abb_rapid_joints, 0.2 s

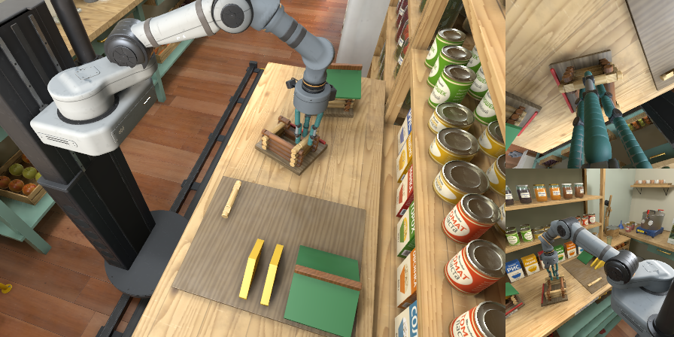R joints -60 46 63 64 -17 63 -10, 603 255 97, 0 0 -100, 12 -99 -1, 30. Torso joints 844. Base. Camera 668 -496 814, -20 61 -76, 95 30 -1
MoveAbsJ [-59.9,45.7,62.6,63.8,-16.6,62.9,-9.8], vmax, fine, tool0;
g_MoveTo 29.6;
Set_torso [844.0];
Set_base [0.0,0.0,0.0];

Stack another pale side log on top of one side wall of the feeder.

MoveAbsJ [-60.0,45.8,62.6,63.8,-16.6,62.8,-9.8], vmax, fine, tool0;
g_MoveTo 44.6;
